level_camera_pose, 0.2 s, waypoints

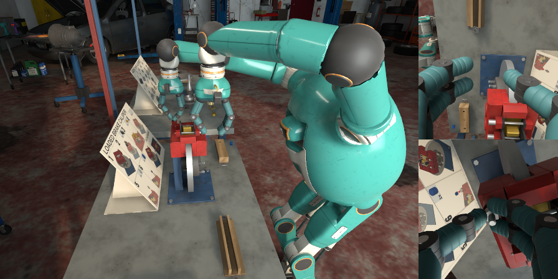R -138 394 876, 0 100 -1, 98 0 -18, 1, tips 0 -10 144, 12 7 146, -12 9 146. L 6 323 630, -1 100 0, -100 -1 -10, 30, tips 0 24 145, 12 -23 147, -12 -23 147. Base. Camera 686, 0 49 87, 100 1 0
R466598469500600499598500482001t500500500i500500500m500500500 L502581407499600500400499490030t500500500i500500500m500500500 B500500500

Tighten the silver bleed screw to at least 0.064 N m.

R466598469499600499578500437000t500509495i500493497m500491496
